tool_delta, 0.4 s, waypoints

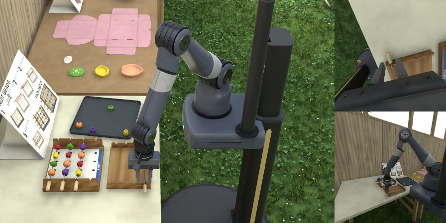R -56 1309 1325, 0 100 0, -100 0 -3, 31. Base. Camera 1376, 1 60 80, 100 -2 0

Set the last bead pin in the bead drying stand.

R502498504500500500500 B500500500
